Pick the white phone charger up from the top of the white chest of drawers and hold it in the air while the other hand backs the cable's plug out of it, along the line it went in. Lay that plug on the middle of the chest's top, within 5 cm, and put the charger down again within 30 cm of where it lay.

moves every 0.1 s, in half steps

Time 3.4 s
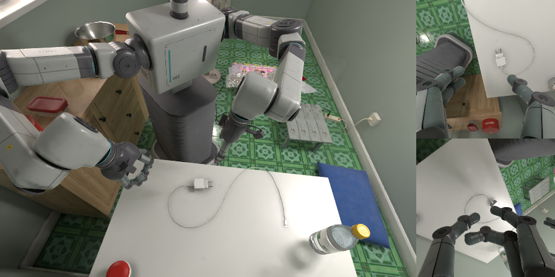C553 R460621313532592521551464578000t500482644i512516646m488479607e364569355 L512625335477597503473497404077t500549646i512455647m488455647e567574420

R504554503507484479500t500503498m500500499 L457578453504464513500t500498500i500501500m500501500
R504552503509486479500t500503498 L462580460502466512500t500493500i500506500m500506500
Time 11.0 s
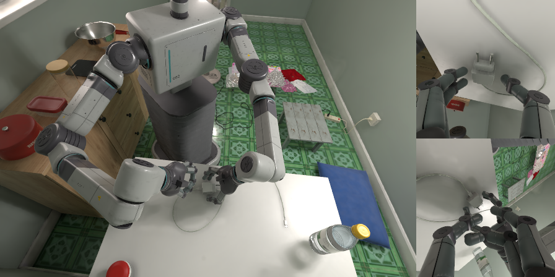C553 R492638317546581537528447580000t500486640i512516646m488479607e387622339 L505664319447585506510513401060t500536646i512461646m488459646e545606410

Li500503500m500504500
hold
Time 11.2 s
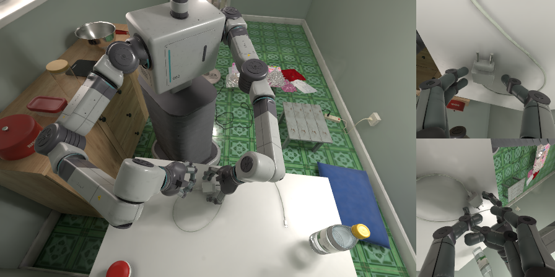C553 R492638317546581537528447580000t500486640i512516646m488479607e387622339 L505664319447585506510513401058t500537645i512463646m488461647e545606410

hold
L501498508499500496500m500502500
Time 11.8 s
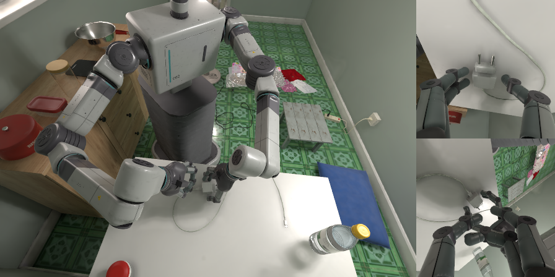C553 R492638317546581537528447580000t500486640i512516646m488479607e387622339 L505665320459591500511505401056t500537645i512463646m488464647e551603411

L499502508489498480500
L501502506492500489500
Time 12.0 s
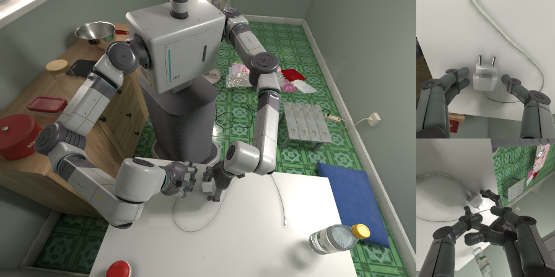C553 R492638317546581537528447580000t500486640i512516646m488479607e387622339 L505666320465594497512501401056t500537645i512463646m488464647e554601412

L499500504497500495500
L501500504
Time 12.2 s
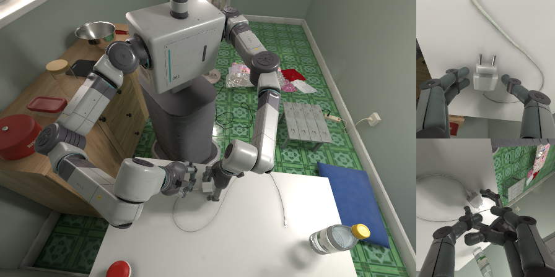C553 R492638317546581537528447580000t500486640i512516646m488479607e387622340 L505666320466594496512500401056t500537645i512464646m488464647e554600412

hold
Li500501501
L499500504499502496500t500495500i500505501m500505500
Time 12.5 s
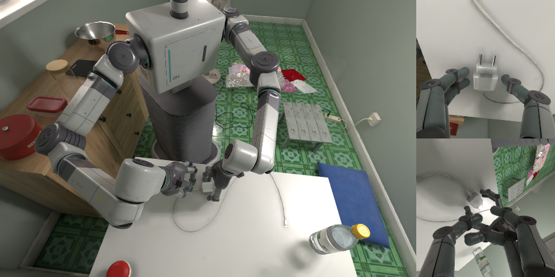C553 R492638317546581537528447580000t500486640i512516646m488479607e387622339 L505666320466594496512500401056t500537645i512464646m488464647e554600412

L497500504499506492500
L495500503500508490500t500495500m500505500
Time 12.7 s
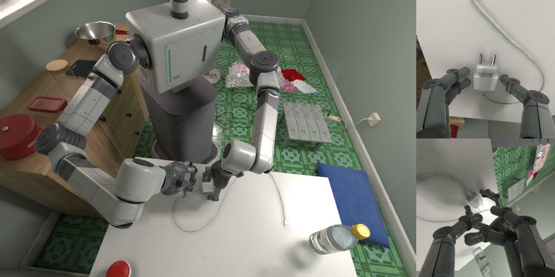C553 R492638317546581537528447580000t500486640i512516646m488479607e388622339 L505666321469595497511500401051t500534645i512465647m488467647e553599412

L496500501499506492500t500495500i500505500m500505500
L498500502499504494500t500495500i500505500m500505500
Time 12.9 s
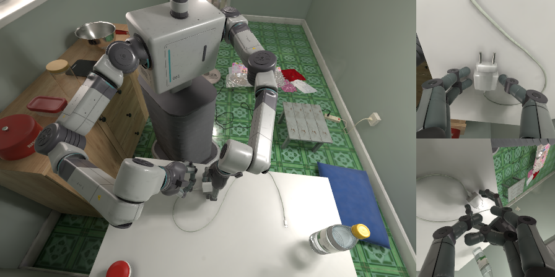C553 R492638317546581537528447580000t500486640i512516646m488479607e388622339 L504666321472596498508500400047t500531645i512466647m488469647e551598411

Lt500495500i500505500m500505500
Lt500495500i500505500m500505500
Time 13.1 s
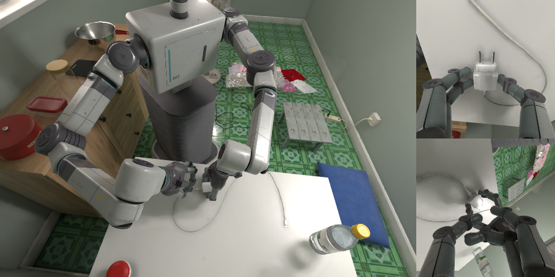C553 R492638317546581537528447580000t500486640i512516646m488479607e388622339 L504666321473596498508500400042t500528645i512467647m488472647e550598411

Lt500495500i500505500m500505500
Lt500500499i500505500m500501500
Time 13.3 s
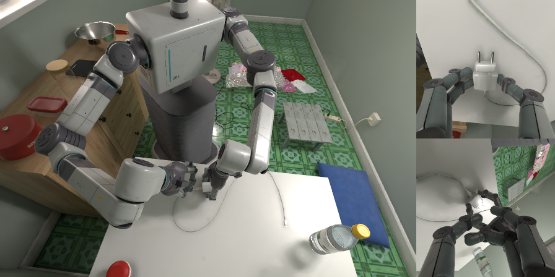C553 R492638317546581537528447580000t500486640i512516646m488479607e388622339 L504666321473596498508500400039t500526646i512468647m488473647e550598411

Lt500501500i500505500
Li500505500
Li500505500
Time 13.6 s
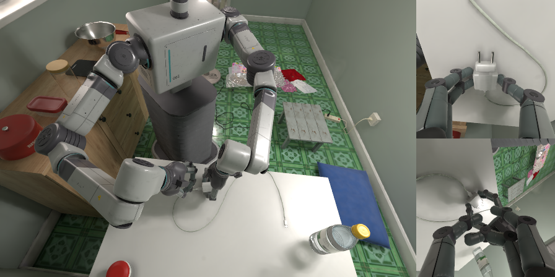C553 R492638317546581537528447580000t500486640i512516646m488479607e388622339 L504666321473596498508500400039t500528646i512470647m488473647e550598411

L499496504i500505500
L499490504i500505500
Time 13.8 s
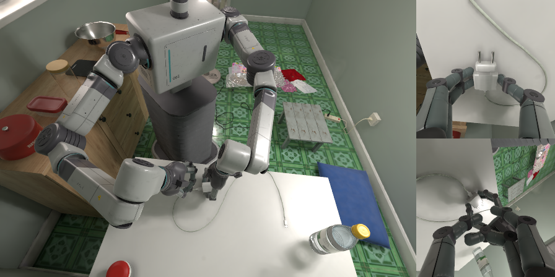C553 R492638317546581537528447580000t500486640i512516646m488479607e388622339 L504666321473596498508500400038t500528646i512473647m488473647e551598411

L499476504i500505500
L501460504500498502500t500493499i500504499m500505499
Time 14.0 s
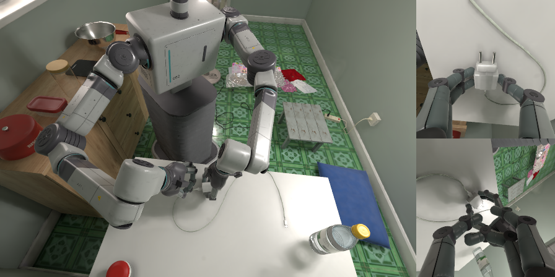C553 R492638317546581537528447580000t500486640i512516646m488479607e387622339 L504664320473596498508500400038t500528646i512474647m488473647e551597411

L501444504499498504500t500482494i500512496m500513496
L501432504499496506500t500472489i500519493m500521493
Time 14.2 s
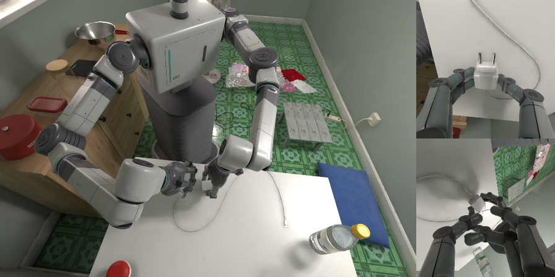C553 R492638317546581537528447580000t500486640i512516646m488479607e387622339 L504659321472596497508500400035t500526646i512475647m488475647e552595411

L504430503499496508500t500471487i500522492m500522492
L504434503499496508500i500523492m500523492
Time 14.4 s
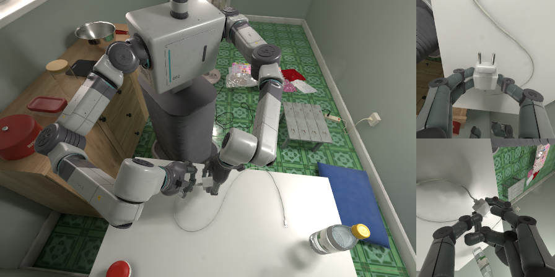C553 R492638317546581537528447580000t500486640i512516646m488479607e387622339 L504652320470595496510499401033t500525645i512475646m488475646e554592412

L504450503499496506500
L504462501499498504500
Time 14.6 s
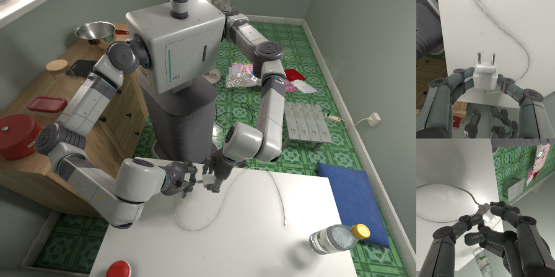C553 R492638317546581537528447580000t500486640i512516646m488479607e387622339 L504647320468594496512499401033t500525645i512475646m488475646e555590412

L502478502
L501488504500500502500
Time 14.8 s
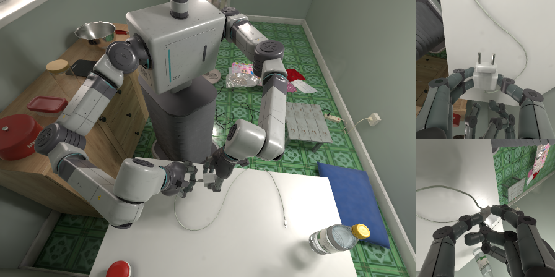C553 R492638317546581537528447580000t500486640i512516646m488479607e387622339 L505645320467594496512500401033t500525645i512475646m488475646e555589412

L501494504
hold
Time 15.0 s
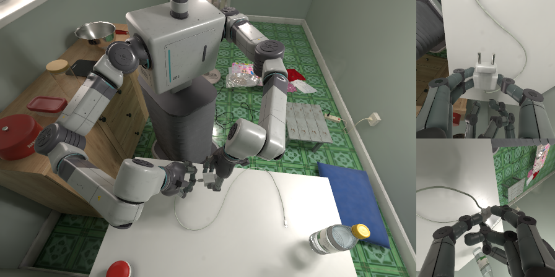C553 R492638317546581537528447580000t500486640i512516646m488479607e387622339 L505644320466594496512500401033t500525645i512475646m488475646e555589412

hold
R505504505
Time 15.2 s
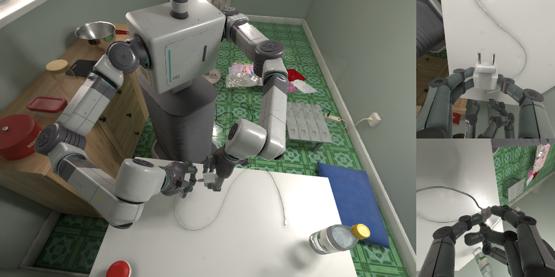C553 R492638317546581537528447580000t500486640i512516646m488479607e387622339 L505644320466594496512500401033t500525645i512475646m488475646e555589412

R511512506498500500500
R515520504496498501500
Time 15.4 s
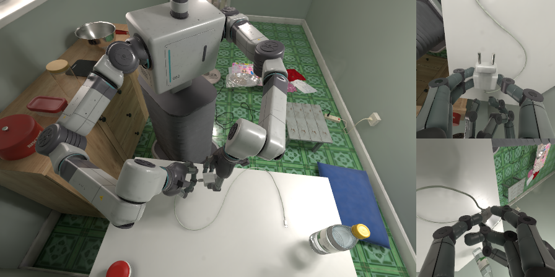C553 R493640317547581536528448580000t500486640i512516646m488479607e388622339 L505644320466594496512500401033t500525645i512475646m488475646e555589412

R517522505494498501500
R515518504
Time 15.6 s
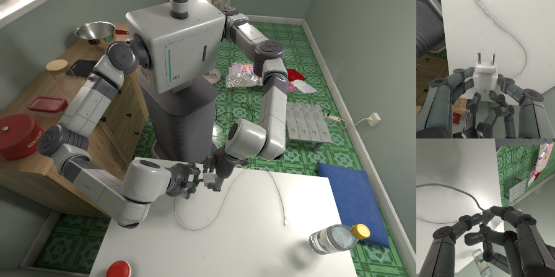C553 R495642317546582535528449582000t500486640i512516646m488479607e389623339 L505644320466594496512500401033t500525645i512475646m488475646e555589412

R513514506496500499500
R510508504
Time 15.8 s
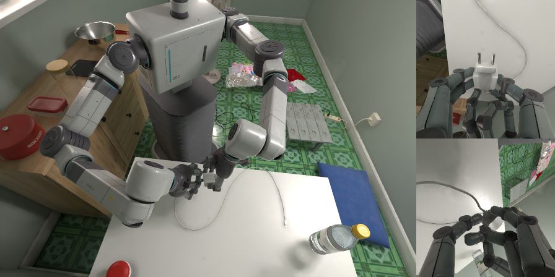C553 R496644317546582534527450582000t500486640i512516646m488479606e390624339 L505644320466594496512500401033t500525645i512475646m488475646e555589412

R506506503
R504502503
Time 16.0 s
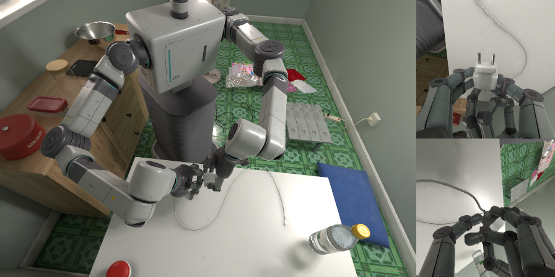C553 R497645317546582534527451583000t500486640i512516646m488479607e390624339 L505644320466594496512500401033t500525645i512475646m488475646e555589412

hold
hold
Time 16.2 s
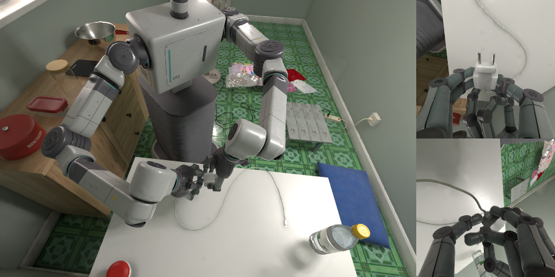C553 R497645317546582534527451582000t500486640i512516646m488479607e390625339 L505644320466594496512500401033t500525645i512475646m488475646e555589412

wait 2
Rt500510499i500490499
Rt500513498i500482492
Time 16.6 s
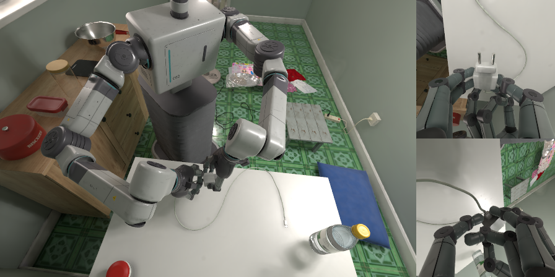C553 R497645317546582534527451582000t500490640i512513646m488479607e390624339 L505644320466594496512500401033t500525645i512475646m488475646e555589412

Rt500511499i500482492
Rt500513496i500482491
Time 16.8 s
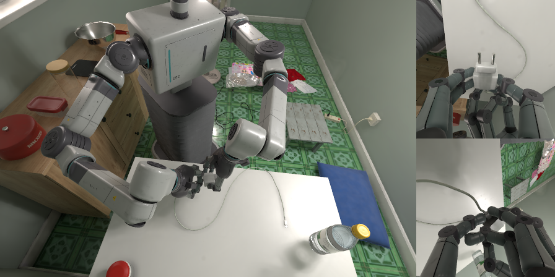C553 R497645317546582534527451582000t500492641i512511645m488479607e390624339 L505644320466594496512500401033t500525645i512475646m488475646e555589412

Rt500518490i500482491
Rt500520489
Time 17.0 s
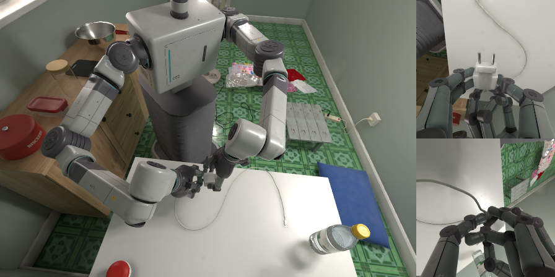C553 R497645317546582534527451582000t500494641i512512646m488480607e390624339 L505644320466594496512500401033t500525645i512475646m488475646e555589412

Rt500521489
Rt500521488
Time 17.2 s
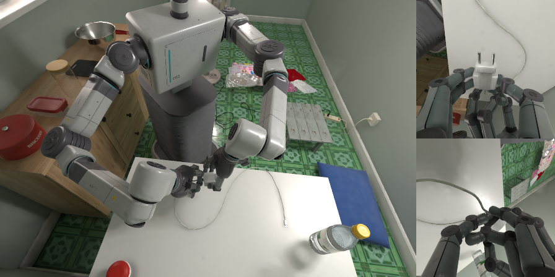C553 R497645317546582534528451582000t500497640i512514646m488480607e390624339 L505644320466594496512500401033t500525645i512475646m488475646e555589413

hold
hold
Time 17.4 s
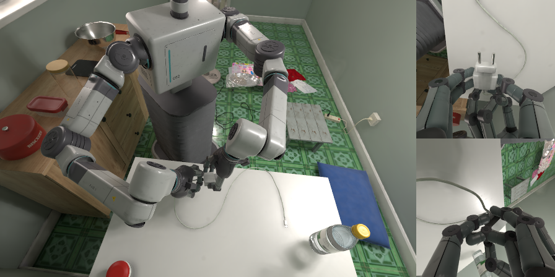C553 R497646317546582534528451582000t500499639i512515647m488481607e390624339 L505644320466594496512500401033t500525645i512475647m488475646e556589413

hold
R500498502
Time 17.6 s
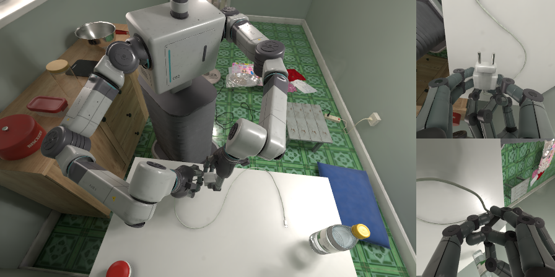C553 R497646317546582534528451582000t500499639i512516647m488481607e390624339 L505644320466594496512500401033t500525645i512475647m488475646e556589413

R496500499
R492500499
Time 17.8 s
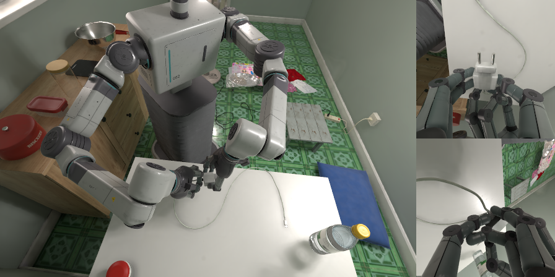C553 R497646317546582534527451582000t500500639i512516647m488481607e390624339 L505644320466594496512500401033t500525645i512475646m488475646e555589412

R490498500
R488496500
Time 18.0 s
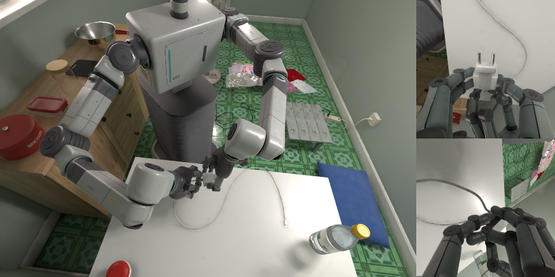C553 R496646316546582534527450582000t500501639i512517647m488481607e389624340 L504644320466594496511500401033t500525645i512475647m488475646e555589412

R484496499
R484496499
